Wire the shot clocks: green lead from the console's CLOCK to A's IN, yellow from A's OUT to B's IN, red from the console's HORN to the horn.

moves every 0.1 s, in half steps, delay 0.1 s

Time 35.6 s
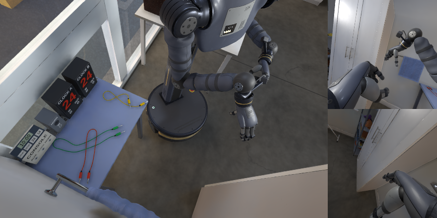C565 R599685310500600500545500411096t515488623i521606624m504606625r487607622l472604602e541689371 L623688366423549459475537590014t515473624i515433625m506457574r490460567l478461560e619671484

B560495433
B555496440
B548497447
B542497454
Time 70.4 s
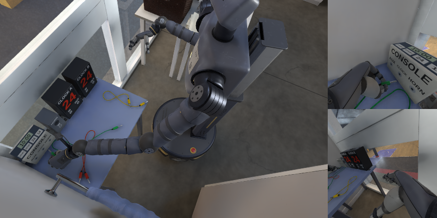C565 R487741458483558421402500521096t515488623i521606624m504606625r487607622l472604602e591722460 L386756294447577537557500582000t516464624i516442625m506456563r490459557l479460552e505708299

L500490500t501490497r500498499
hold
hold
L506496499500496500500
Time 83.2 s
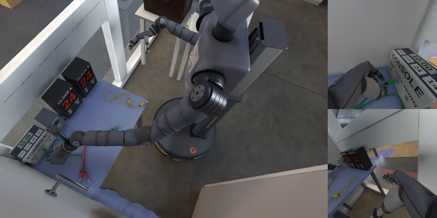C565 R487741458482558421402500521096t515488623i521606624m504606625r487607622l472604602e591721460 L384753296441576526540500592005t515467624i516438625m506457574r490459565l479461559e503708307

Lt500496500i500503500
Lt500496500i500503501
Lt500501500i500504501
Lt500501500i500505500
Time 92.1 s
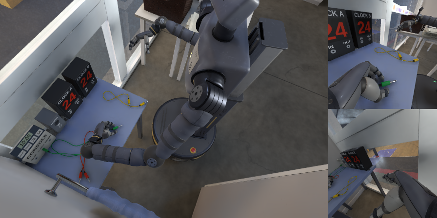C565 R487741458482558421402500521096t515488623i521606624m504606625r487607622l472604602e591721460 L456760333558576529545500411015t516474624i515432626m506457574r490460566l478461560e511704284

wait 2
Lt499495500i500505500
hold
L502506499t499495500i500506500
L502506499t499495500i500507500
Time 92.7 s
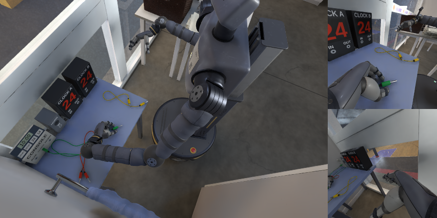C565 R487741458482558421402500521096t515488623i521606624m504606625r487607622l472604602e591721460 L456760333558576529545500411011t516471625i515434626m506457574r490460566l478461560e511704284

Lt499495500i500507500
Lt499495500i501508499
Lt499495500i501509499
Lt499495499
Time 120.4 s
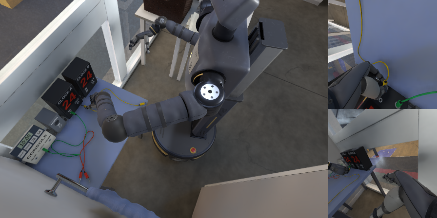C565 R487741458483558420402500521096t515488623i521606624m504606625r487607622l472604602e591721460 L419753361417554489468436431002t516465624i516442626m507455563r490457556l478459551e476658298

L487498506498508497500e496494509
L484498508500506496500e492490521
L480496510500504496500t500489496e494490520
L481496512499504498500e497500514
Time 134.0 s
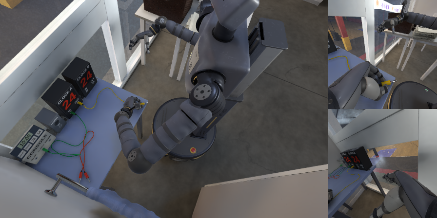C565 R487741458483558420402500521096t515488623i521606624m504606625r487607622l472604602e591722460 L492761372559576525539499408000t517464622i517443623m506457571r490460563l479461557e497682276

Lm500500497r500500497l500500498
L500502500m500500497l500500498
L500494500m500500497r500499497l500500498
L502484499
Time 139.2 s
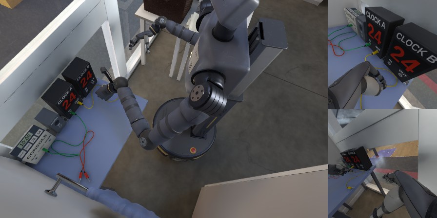C565 R487741458483558420402500521096t515488623i521606624m504606625r487607622l472604602e591721460 L436746389478573564574470560000t514457623i517449625m506457569r490460561l479461555e506709303

L524494501496518505500t501519500i499481501m500500505r500500504
L534492502494524506500r500500504l500500503
L543488501494530509500t500513501i499489501r500500502l500500502
L548488501495534510500t500504501i499497500r500500501
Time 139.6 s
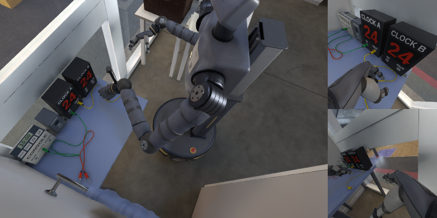C565 R487741458483558420402500521096t515488623i521606624m504606625r487607622l472604602e591721460 L443745389484575565583475549015t515474623i516432626m506457574r490460565l479461559e507709299

L549488503496536512500e504484457
L547492504497536514500e502482458
L543500504497536514500t500499500
L540512503497536514500
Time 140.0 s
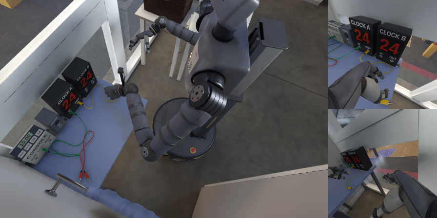C565 R487741458483558420402500521096t515488623i521606624m504606625r487607622l472604602e591722460 L453743390494576565595485526017t515476624i515431626m506457574r490460566l479461559e508706290

L534520502498536513500t500499500
L532526502498534513500
L526526500500530512500t500499500
L522522501501526509500
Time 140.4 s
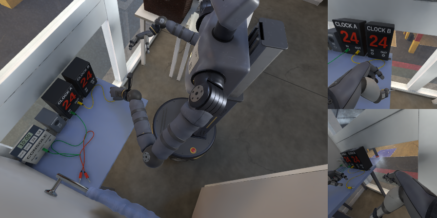C565 R487741458483558420402500521096t515488623i521606624m504606625r487607622l472604602e591722460 L461747390503577564600495500016t515475624i515431626m506457574r490460566l479461559e510704284

L514516500500518507500
L510508501500512504500
L504504500
hold
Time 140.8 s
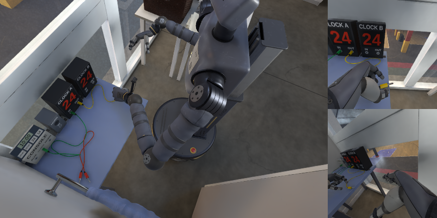C565 R487741458483558420402500521096t515488623i521606624m504606625r487607622l472604602e591722460 L464750390508577563599500488016t515474624i515431626m506457574r490460566l479461559e511702281

hold
hold
L496506500
L494514501
L492526503e498504508
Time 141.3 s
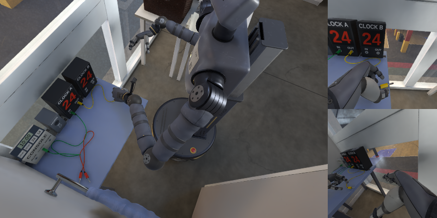C565 R487741458483558420402500521096t515488623i521606624m504606625r487607622l472604602e591722460 L464752390508577563599500488016t515474624i515431626m506457574r490460566l479461559e511703282

L491534501e500506512
L491534501e505510511
L494530501e505512511
L496522500e504510507
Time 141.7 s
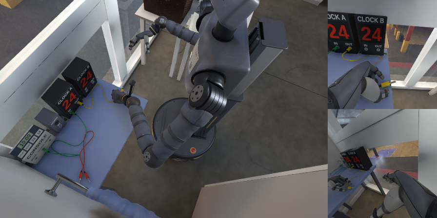C565 R487741458483558420402500521096t515488623i521606624m504606625r487607622l472604602e591721460 L462759391508577563599500488016t515474624i515431626m506457574r490460566l479461559e511704284

L498512501e503506505
L500504500e501502502
Lt500498500i500503500e501500502
Lt500494499i500508498m500500497r500500498l500500498
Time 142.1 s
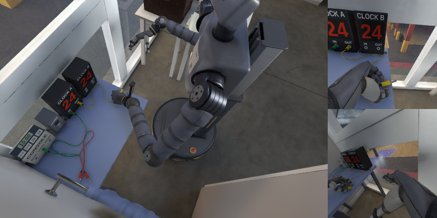C565 R487741458483558420402500521096t515488623i521606624m504606625r487607622l472604602e591721460 L462760391508577563599500488015t515474624i515431626m506457574r490460566l479461559e511705284

Lt500492499i500509498r500500497l501500497
Lt500492499i501509498m500500497
Lt500487496i502512496m500500497r500500497l501500497
L500502500t501483494i503517494m500500497r500500497
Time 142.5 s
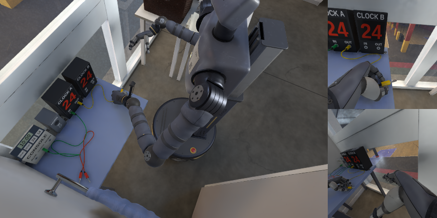C565 R487741458483558420402500521096t515488623i521606624m504606625r487607622l472604602e591721460 L462760391508577563599500488003t516467623i516440624m507457571r490460563l479461557e512705284

Lt501487496i502513496m500500497l500500498
Lt500495499i501506499m500500497r500500497l500500498
Lt500493498i501508498m500500497l500499498
L500502500t500490496i501510496m500500497r500499497l500499498
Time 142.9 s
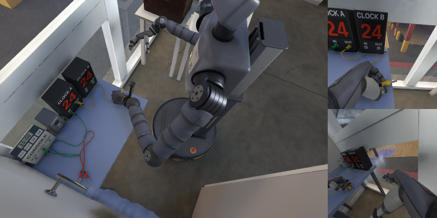C565 R487741458483558420402500521096t515488623i521606624m504606625r487607622l472604602e591721460 L462760391508577563599500488000t516465623i517443624m507457566r490460559l479460553e512705284

Lt501487496i502512495m500500497l500499498
L500500500t501485495i502514494m500499498
L500490500t501484494i502515494m500499498r499499499l500499499
L500480500t501482493i502517493m500499499
L500468500t501488497i502511497m500499499r500499499l500499499
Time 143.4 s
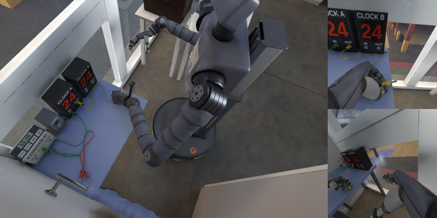C565 R487741458483558420402500521096t515488623i521606624m504606625r487607622l472604602e591721460 L462760391508577563599500488000t516465623i516443624m507456563r490459557l479459552e511705284

L500464500t501495499i501505499r500499499
L500476500
Li501506498r500498499
Lt500492498i501508498
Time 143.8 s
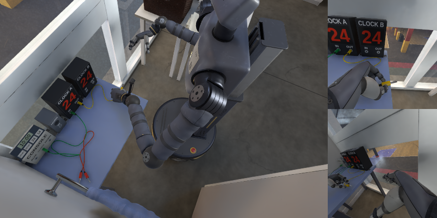C565 R487741458483558420402500521096t515488623i521606624m504606625r487607622l472604602e591721460 L462754391508577563599500488002t516465623i516443625m507455562r490458556l478458551e510703283

hold
L500498500500498500500
L493498497500494500500t501491498i501509497
L487496494500488500500
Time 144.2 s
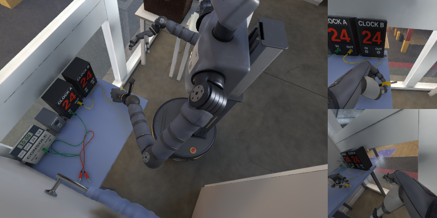C565 R487741458483558420402500521096t515488623i521606624m504606625r487607622l472604602e591721460 L461753391507577563599500488001t516465624i516443625m507455562r490456555l478458551e510703283

L475494490500476500500e510514508
L467492485500468500500
L464492484501464502500
L463494485501462502500
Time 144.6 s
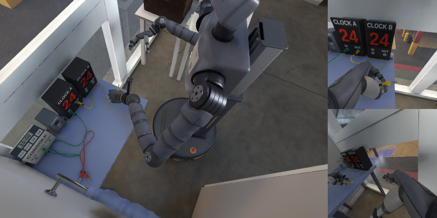C565 R487741458483558420402500521096t515488623i521606624m504606625r487607622l472604602e591721460 L455752388495577564600500508001t516465624i516443625m507455562r490456555l478458551e513707286

L463496485500460500500t502488496i502512496
L465498486500460500500t502486495i503514495e508522535
L465500486500462500500t502489496i502512496
L465500486500462500500t500494498i501506498
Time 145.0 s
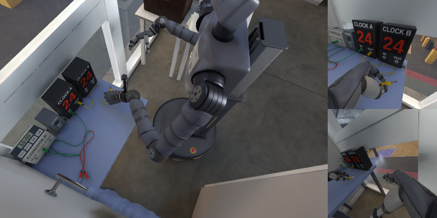C565 R487741458483558420402500521096t515488623i521606624m504606625r487607622l472604602e591721460 L447751385479577561594500533000t516461623i517447624m507455562r490456555l478458551e516711291

L467502488500462500500t499494498i500506498
L468500490500462500500t498503502i499497502m499502512r500503511l501503509
L467500488500462500500t499501502i500499502
L467500488498462501500t499500501i500501501e491510553
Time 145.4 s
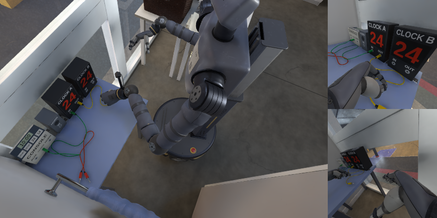C565 R487741458483558420402500521096t515488623i521606624m504606625r487607622l472604602e591721460 L439751382463576553581500558000t516460623i517448624m507456565r490458557l478459552e517716301

L467500492498460501500t500496500i500503500e488506557
L470502497500464500500t500497499i500504499e489504558
L483500499500478500500t501488496i502512495m500500498r500500498l500499498e493502535
Lt502483494i503517493m501500497r500500497l501500497
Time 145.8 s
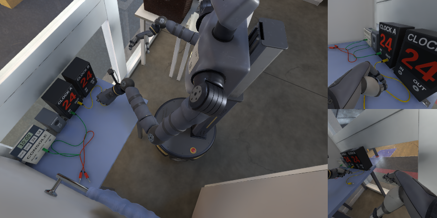C565 R487741458483558420402500521096t515488623i521606624m504606625r487607622l472604602e591721460 L432752380449576540562500579000t515460624i516448626m506457574r490459566l479461559e515717312

Lt501492498i502508498m501500497l501499497
Lt500497499i500503499m500500497r500500498
L503498501500504500500t500501499i499500499m500500499
L507494500500508500500t500508500i498491501m500500502r500500501l500500502
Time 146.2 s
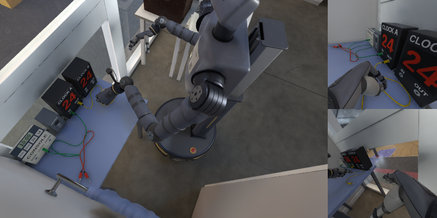C565 R487741458483558420402500521096t515488623i521606624m504606625r487607622l472604602e591721460 L431751379448577538559500581000t515459624i518448626m507457571r490459563l479460556e514717314

L516490499500516500500t500514500i498483501m500500504r500500502
L524486501500526500500t500513500i498485500
L530480503500532500500t500509500r500500502l500500502
L533476503500536500500i499497499
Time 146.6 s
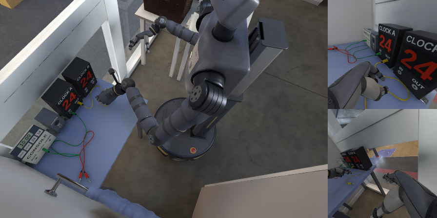C565 R487741458483558420402500521096t515488623i521606624m504606625r487607622l472604602e591721460 L435749380454577545570500571012t515472624i515434626m506457574r490459565l479461558e516717305

L534476505500538500500e499480437
L534478505500540500500e494474438
L533480503502540499500e495474442
L531486504502538499500t500499500e495472447
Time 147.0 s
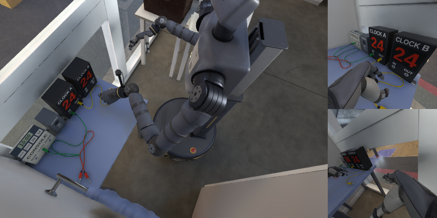C565 R487741458483558420402500521096t515488623i521606624m504606625r487607622l472604602e591721460 L442744381467577555586500551015t515475624i515432625m506457574r490459566l479461560e515713295

L528498504500538500500
L524510504500538500500
L523520502500538500500
L520522502500538500500
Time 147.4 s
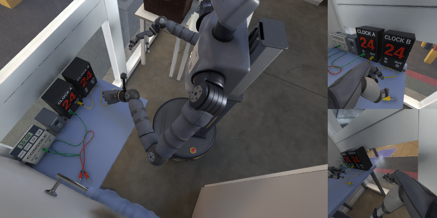C565 R487741458483558420402500521096t515488623i521606624m504606625r487607622l472604602e591721460 L450744383486577563598500521014t515474624i515432625m506457574r490459566l479461560e514706283

L518524503500536500500
L515522502502532499500
L510516501500524500500
L507510500500516500500
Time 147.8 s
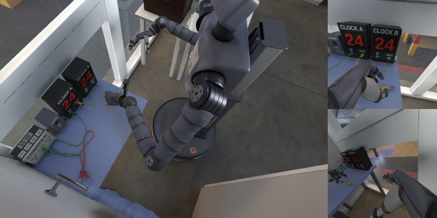C565 R487741458483558420402500521096t515488623i521606624m504606625r487607622l472604602e591721460 L454749383501577564600500498014t515474624i515432625m506457574r490459566l479461560e512702279

hold
hold
hold
L498506501
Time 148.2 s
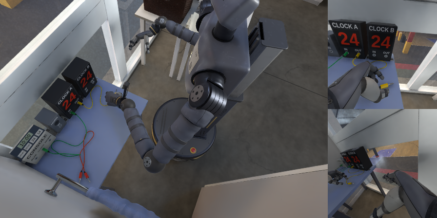C565 R487741458483558420402500521096t515488623i521606624m504606625r487607622l472604602e591721460 L455750383506577564600500491014t515474624i515432625m506457574r490459566l479461560e511700278

L495516503500502500500
L492528503
L492534503e496508512
L494536501
